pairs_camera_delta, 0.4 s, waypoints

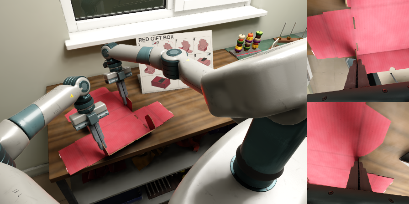R -139 -3 1080, 23 91 34, 80 -38 47, 2. L -200 172 838, 23 87 43, 78 -43 45, 2. Base. Camera 751, 0 -74 -67

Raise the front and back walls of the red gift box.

R: position x=+1 y=+0 z=+0 rotation rx=+0.5 ry=+0.2 rz=+0.4 grip=-2 | L: position x=-14 y=-6 z=+22 rotation rx=-19.6 ry=+9.6 rz=-11.6 grip=-2 | base forward=+0 left=+0 turn_left=+0.0
